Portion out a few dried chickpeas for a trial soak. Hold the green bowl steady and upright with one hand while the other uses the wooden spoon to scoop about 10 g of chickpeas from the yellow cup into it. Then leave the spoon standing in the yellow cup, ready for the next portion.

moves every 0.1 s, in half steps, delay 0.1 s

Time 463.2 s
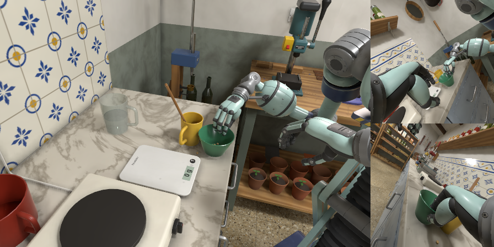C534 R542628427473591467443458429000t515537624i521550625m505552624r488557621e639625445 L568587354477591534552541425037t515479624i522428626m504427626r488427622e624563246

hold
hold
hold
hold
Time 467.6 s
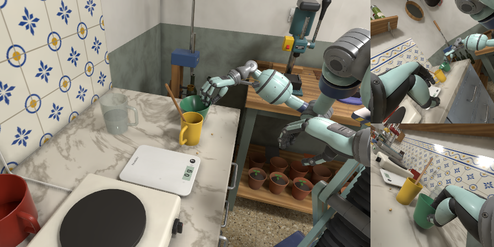C534 R529622465455587479421450463000t515537624i521551625m504552625r488557621e637621454 L568587354477591534552541425037t515479624i522428626m504427626r488427622e624563246

R501524501504500490500
R503520500503500491500t500513495i499489495
Rt500504499i500496499m500499500r500499500
Rt500499500i500501500m500501500r500501500
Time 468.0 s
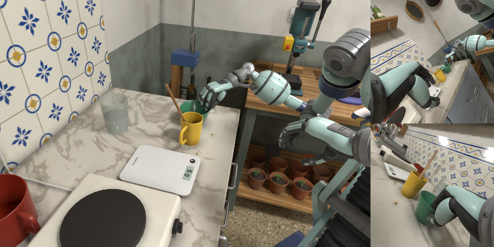C534 R529627465462591482418458462000t515537624i521551625m504552624r488556621e637621455 L568587354477591534552541425037t515479624i522428626m504427626r488427622e624563246

R501500501r500502500
Ri500501500m500502500r500502500
Rt500500499i500502500m500502500r500502500
Rt500498500i500503500m500504500r500504500
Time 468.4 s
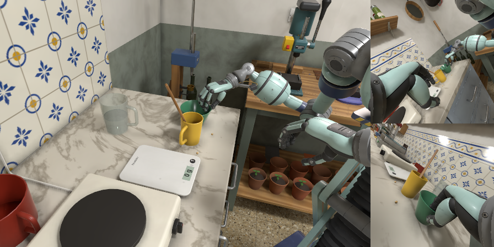C534 R529627465462591482418458462003t515535624i521552626m504553624r488558621e637621455 L568587354477591534552541425037t515479624i522428626m504427626r488427622e624563246

Rt500493500i500509500m500508501r500507500
Rt500489500i500513500m500511501r500509500
Rt500489500i500514500m500512500r500510500
Rt500489500i500513500m500512500r500511500
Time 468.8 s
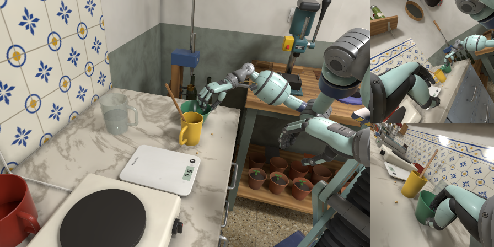C534 R529627465462591482418458462022t515526624i521563625m504563625r488567621e637621455 L568587354477591534552541425037t515479624i522428626m504427626r488427622e624563246

Ri500509500m500509500
Rt500497500r500503500
Rt500501500
hold
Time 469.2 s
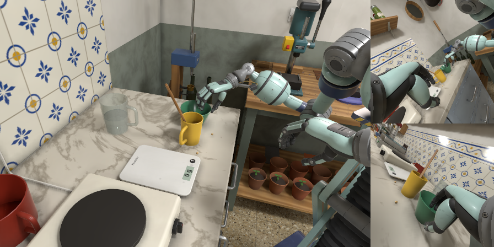C534 R529627465462591482418458462041t515518624i521574625m504574625r488575621e637621455 L568587354477591534552541425037t515479624i522428626m504427626r488427622e624563246

hold
hold
hold
hold
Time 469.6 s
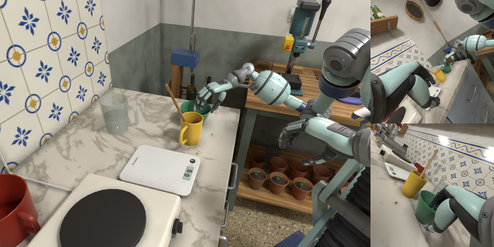C534 R529627465462591482418458462040t515519624i521574625m504574625r488575621e637621455 L568587354477591534552541425037t515479624i522428626m504427626r488427622e624563246

hold
hold
hold
hold
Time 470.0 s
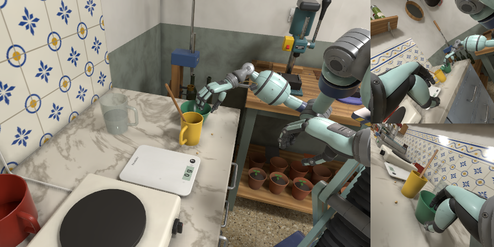C534 R529627465462591482418458462040t515519624i521574625m504574625r488575621e637621455 L568587354477591534552541425037t515479624i522428626m504427626r488427622e624563246

R510484504
R517466508
R521452510
R521446507497502500500
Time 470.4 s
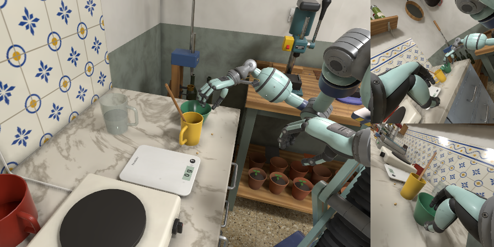C534 R531622466462591482418458462040t515519624i521574625m504574625r488575621e638620457 L568587354477591534552541425037t515479624i522428626m504427626r488427622e624563246

R514450500493508496500
R501458490489514492500t500498500i500502500m500502500r500502500
R490466479486518489500t500494500i500505500m500506500r500505500
R483474472483522486500t500491500i500508500m500509500r500508500
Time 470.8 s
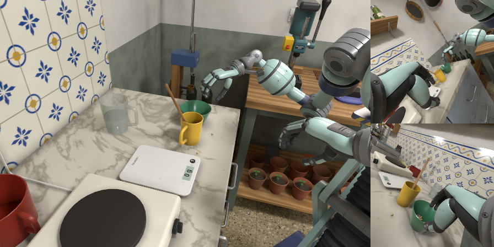C534 R533612464464591480413460471042t515518624i521576625m504575625r488576621e638617460 L568587354477591534552541425037t515479624i522428626m504427626r488427622e624563246

R478478468481526485500t500490500i500510500m500510500r500510500
R476478468479526485500t500489500i500511500m500510500r500511500
R477480469479526485500t500489500i500511500m500511500r500511500
R478484468480526486500t500489500i500511500m500511500r500511500
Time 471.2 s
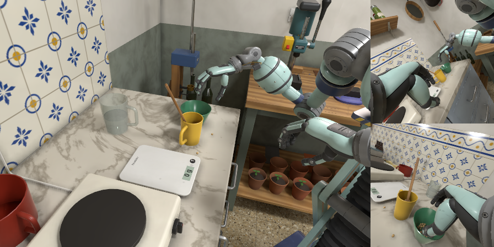C534 R528608457471592472406468493067t515506624i521588626m504588625r488589621e632618462 L568587354477591534552541425037t515479624i522428626m504427626r488427622e624563246

R478488468480526486500t500489500i500510500m500511500r500510500
R478490468479526485500t500489499i500510499m500510500r500510500
R477492469480524483500t500491499i500508499m500509500r500509500
R477494469481524485500e431506494
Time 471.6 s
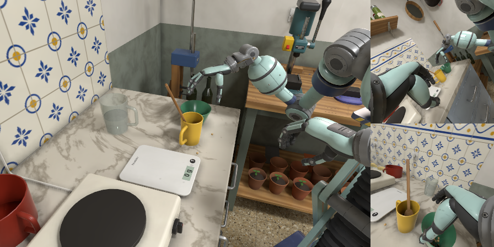C534 R523605449476590464403480516096t515491624i521603625m504602625r487603622e624619462 L568587354477591534552541425037t515479624i522428626m504427626r488427622e624563246

R477496469480526486500
R480496469480526486500
R484496473483522486500
R488496480487516490500
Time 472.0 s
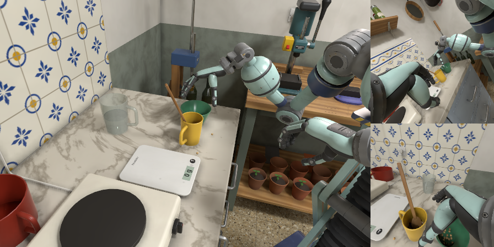C534 R517604442478587456407495536096t515488623i521604625m504606625r487607622e613621460 L568587354477591534552541425037t515479624i522428626m504427626r488427622e624563246

R494498492493508496500
hold
hold
hold
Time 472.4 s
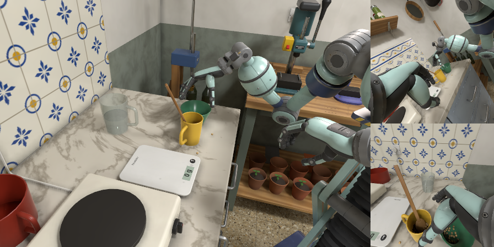C534 R516604439479586453409500541096t515488623i521604625m504606625r487607622e609621459 L568587354477591534552541425037t515479624i522428626m504427626r488427622e624563246

R503500500
hold
hold
R503498503
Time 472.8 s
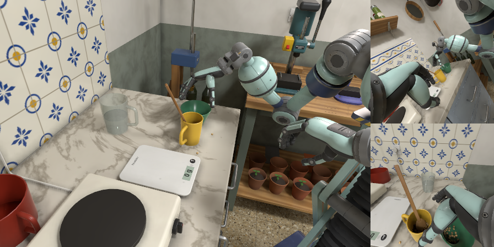C534 R516604439479586453409500541096t515488623i521604625m504606625r487607622e609621459 L568587354477591534552541425037t515479624i522428626m504427626r488427622e624563246

hold
hold
hold
hold
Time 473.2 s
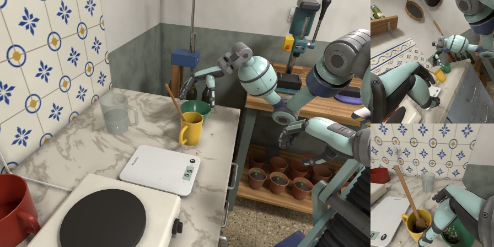C534 R516604439479586453409500541096t515488623i521604625m504606625r487607622e609621459 L568587354477591534552541425037t515479624i522428626m504427626r488427622e624563246

hold
hold
hold
hold
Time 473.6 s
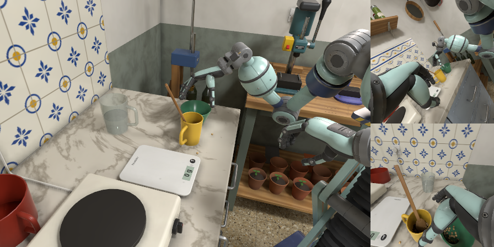C534 R516604439479586453409500541096t515488623i521604625m504606625r487607622e609621459 L568587354477591534552541425037t515479624i522428626m504427626r488427622e624563246

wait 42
R501510496
R497520489
R496530484
R493536482
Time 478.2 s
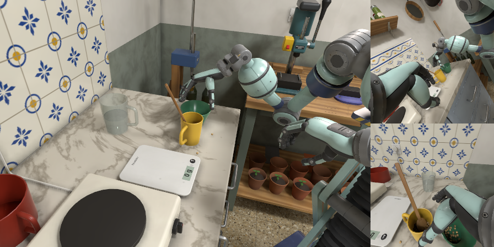C534 R515606438479586453409500541096t515488623i521604625m504606625r487607622e610622458 L568587354477591534552541425037t515479624i522428626m504427626r488427622e624563246

R493538479
R494538480
R494538480
R494538480
